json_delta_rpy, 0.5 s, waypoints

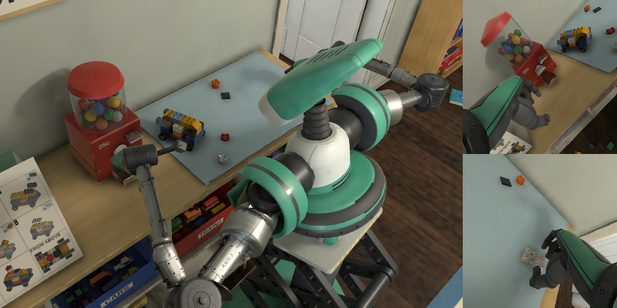R 418 -459 31, 0 0 -100, 100 7 0, 26, tips 16 18 106, 16 75 108, 6 44 75, -10 40 66, -21 39 59. L 394 334 178, 0 -1 -100, -93 38 0, 29, tips 15 -17 124, 15 -77 125, 6 -44 74, -10 -41 66, -22 -39 60. Base. Camera -280 829 1140, 42 -55 -72, -75 -66 6

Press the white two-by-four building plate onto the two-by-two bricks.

{"right": {"position": {"x": 0.2, "y": 0.7, "z": -11.9}, "rotation": {"roll": -0.2, "pitch": -0.1, "yaw": 0.1}, "thumb": {"thumb_x": 0.3, "thumb_y": 0.2, "thumb_z": 0.2}, "index": {"index_x": 0.0, "index_y": 0.1, "index_z": 0.0}, "middle": {"middle_x": 0.1, "middle_y": -0.8, "middle_z": -0.6}, "ring": {"ring_x": 0.0, "ring_y": -0.2, "ring_z": 0.7}, "little": {"little_x": 0.4, "little_y": 0.5, "little_z": 0.2}}, "left": {"position": {"x": -0.1, "y": 0.1, "z": 0.1}, "thumb": {"thumb_x": 0.1, "thumb_y": -0.1, "thumb_z": 0.0}, "index": {"index_x": 0.0, "index_y": 0.7, "index_z": 0.0}, "middle": {"middle_x": 0.5, "middle_y": 0.6, "middle_z": 0.5}, "ring": {"ring_x": 0.0, "ring_y": 0.0, "ring_z": 0.1}, "little": {"little_x": 0.6, "little_y": -0.3, "little_z": -0.4}}, "base": {"forward": -0.1, "left": -0.1, "turn_left": 0.0}}
